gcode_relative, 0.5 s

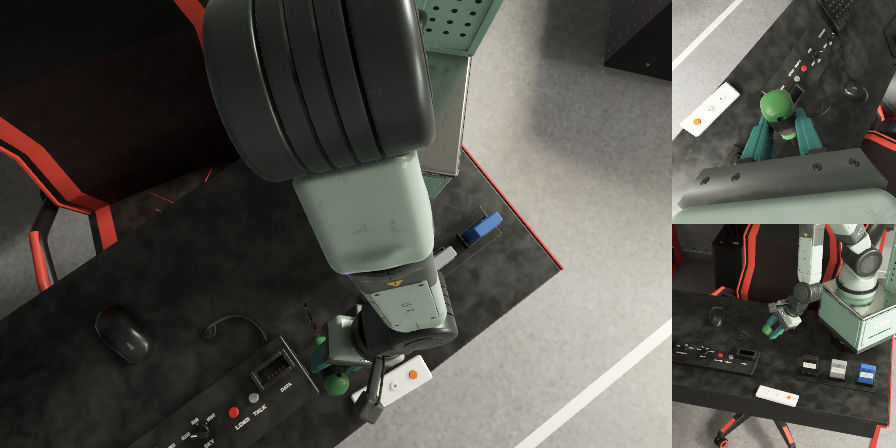R 395 -17 209, 39 -37 -84, 1 -91 40, 33. Camera 323 -24 906, -18 -2 -98, -16 99 0

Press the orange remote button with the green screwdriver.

G91 G1 X-52.7 Y-104.6 Z-32.6 A-7.9 B14.4 C0.3 S0.3
